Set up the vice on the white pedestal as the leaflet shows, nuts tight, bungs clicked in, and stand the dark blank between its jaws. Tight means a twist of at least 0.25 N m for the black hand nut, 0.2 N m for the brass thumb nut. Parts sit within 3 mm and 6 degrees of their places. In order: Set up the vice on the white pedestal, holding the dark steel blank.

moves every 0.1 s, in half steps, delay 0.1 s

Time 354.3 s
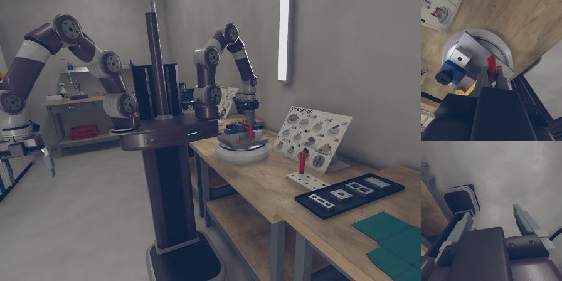C518 R363575413500600501408501462094e388468454 L554582573502600499438501421021e523468547

hold
L502498499
hold
L502500499
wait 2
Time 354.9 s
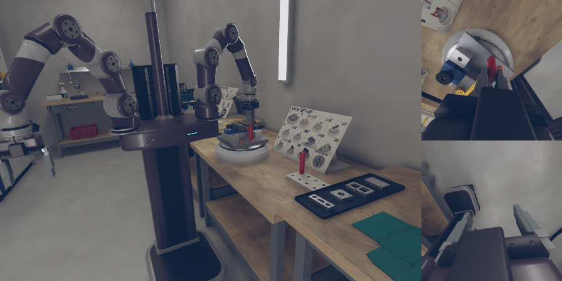C518 R363575413500600501408501462094e388468454 L554582573502600499438501421021e523468547

hold
L499498503
L496498506
L495500509501498502500
L496500510503498501500
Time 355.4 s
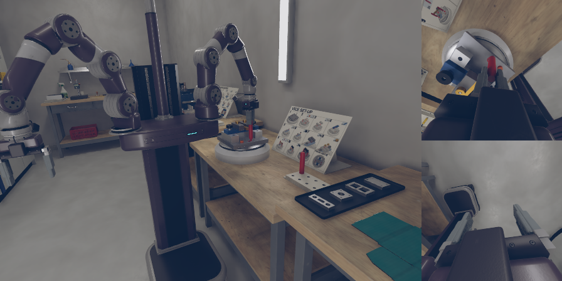C518 R363575413500600501408501462094e388468454 L554582574502600499438501421021e523468547

L496500510
L495502509
L496504506
L499508503503500501500
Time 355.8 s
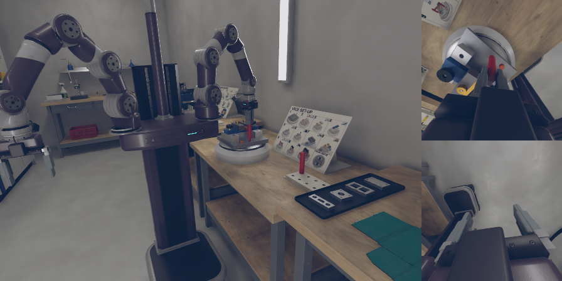C518 R363575413500600501408501462094e388468454 L553582576501600500439501421021e523469548

L500510500
L500510500
L500508500
L500508500
